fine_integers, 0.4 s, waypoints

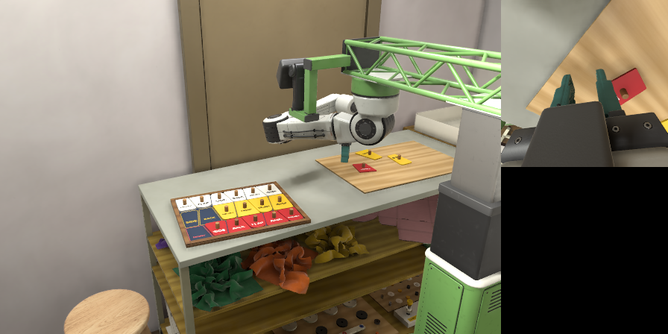R 676 -172 77, 0 0 -100, 75 -66 -1, 33. Base. Camera -678 875 762, 84 -38 -39, -42 -91 -3
67556,-17179,7743,-28608,-12846,34,3328,0,0,0

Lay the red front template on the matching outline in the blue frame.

67592,-27360,5804,-29521,-10847,10,3328,-8,16,0
